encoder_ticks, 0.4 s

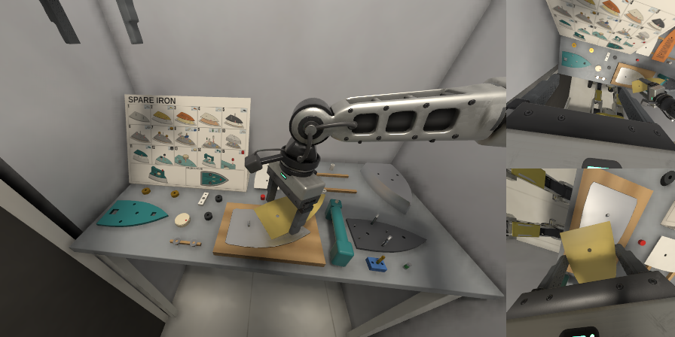R joints 106 26 -103 108 -72 75 -42, 372 -35 104, -7 12 -99, 86 51 0, 87. L joints 143 28 -126 49 129 -115 15, 471 300 417, 0 0 -100, 0 -100 0, 110. Torso joints 328. Base. Camera 126 8 414, 79 7 -61, 9 -100 0
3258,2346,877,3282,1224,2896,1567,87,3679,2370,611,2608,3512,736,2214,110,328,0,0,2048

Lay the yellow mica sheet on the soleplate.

3273,2244,860,3332,1170,2794,2020,70,3680,2370,611,2608,3512,736,2214,110,328,0,0,2048
